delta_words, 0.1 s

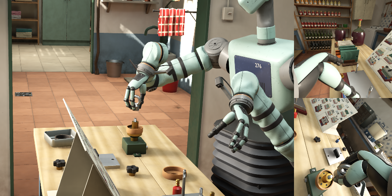R -19 408 1634, 0 100 -1, -72 0 -69, 17, tips 13 22 105, 19 51 106, 4 51 105. L 211 380 1203, -64 70 -31, -44 0 90, 81, tips 13 10 103, 18 -89 104, 3 -90 105. Base. Camera 571, 1 23 97, 100 -5 0

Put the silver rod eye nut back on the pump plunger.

R down 17 close 14t502513497i499490497m500497499 L right 0 tipaway 0t500500500i500500500m500500500 B500500500
